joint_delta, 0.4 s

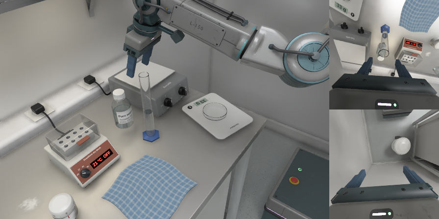R joints 48 0 68 0 -116 0, 725 -239 284, 0 0 -100, 0 100 0, 110. L joints 28 46 76 42 -90 -1, 629 626 276, 31 5 -95, -17 99 0, 66. Torso joints 916. Camera 135 1076 649, 52 -58 -63, -77 -63 -5

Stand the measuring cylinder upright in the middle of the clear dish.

L474492491495534497500
